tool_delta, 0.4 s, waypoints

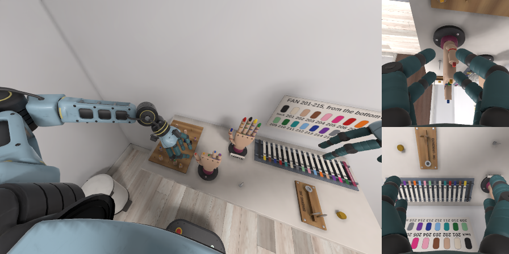R 430 300 160, 0 100 0, -94 0 33, 112, tips 19 -66 131, 19 66 131, -19 66 131, -19 -66 131. L -26 465 274, 53 84 -14, 24 2 97, 25, tips 19 21 131, 19 -21 131, -19 -21 131, -19 20 131. Base. Camera 616, 0 75 66, 100 0 0

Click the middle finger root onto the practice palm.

R500501500 L573499518489505485501t500500500i500501500m500501500r500499500 B500500500
